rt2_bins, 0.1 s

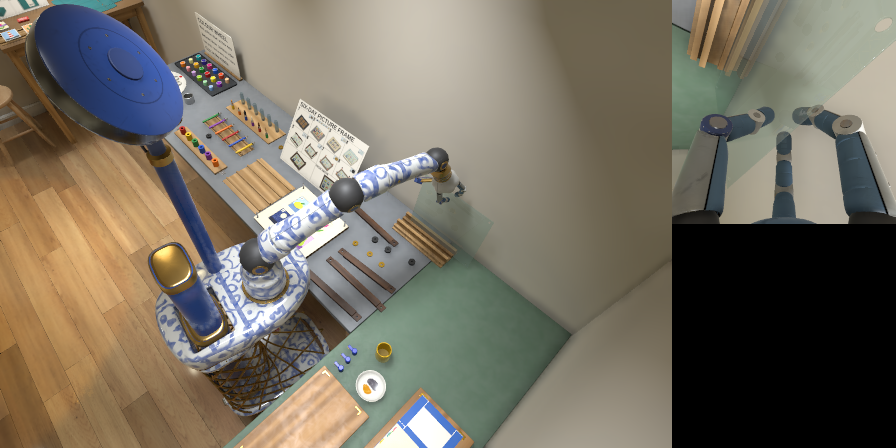R 762 -120 1088, 46 -7 -89, 87 22 43, 24, tips 0 -20 146, 17 10 145, -18 10 145. Base. Camera -104 -662 2186, 33 49 -81, 83 -56 0

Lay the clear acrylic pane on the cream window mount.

0 128 128 128 128 127 128 227 128 131 126 124 126 126 132 125 126 128 128 128
